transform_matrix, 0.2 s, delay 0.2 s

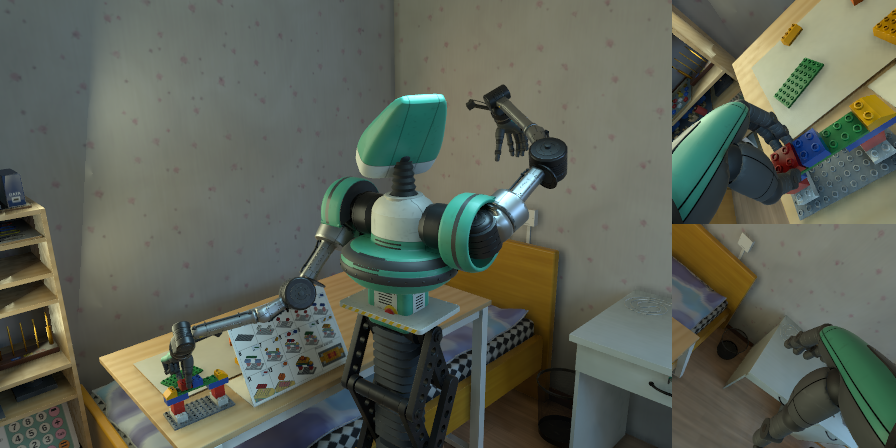R 528 -20 676, 0 0 -100, 100 0 0, 96, tips 15 -12 123, 21 106 124, 4 106 125, -13 107 122, -28 104 102. L -455 459 113, 2 0 -100, -21 -98 0, 26, tips 16 -27 124, 23 -67 125, 6 -67 124, -10 -43 56, -22 -42 51. Base. Camera -1125 -858 971, 68 68 -27, 69 -72 -4
right matrix: 0.000 1.000 -0.004 0.528 1.000 0.000 -0.001 -0.020 -0.001 -0.004 -1.000 0.676; gripper: 0.096; thumb: 0.015 -0.012 0.123; index: 0.021 0.106 0.124; middle: 0.004 0.106 0.125; ring: -0.013 0.107 0.122; little: -0.028 0.104 0.102
left matrix: 0.978 -0.209 0.018 -0.455 -0.209 -0.978 -0.002 0.459 0.018 -0.002 -1.000 0.113; gripper: 0.026; thumb: 0.016 -0.027 0.124; index: 0.023 -0.067 0.125; middle: 0.006 -0.067 0.124; ring: -0.010 -0.043 0.056; little: -0.022 -0.042 0.051
base: 0.000 0.000 0.000

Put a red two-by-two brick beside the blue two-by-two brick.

right matrix: 0.000 1.000 -0.004 0.528 1.000 0.000 -0.002 -0.020 -0.002 -0.004 -1.000 0.676
left matrix: 0.978 -0.209 0.020 -0.453 -0.209 -0.978 -0.004 0.458 0.020 0.000 -1.000 0.105; gripper: 0.011; thumb: 0.018 -0.054 0.114; index: 0.021 -0.051 0.120; middle: 0.005 -0.056 0.120; ring: -0.011 -0.042 0.056
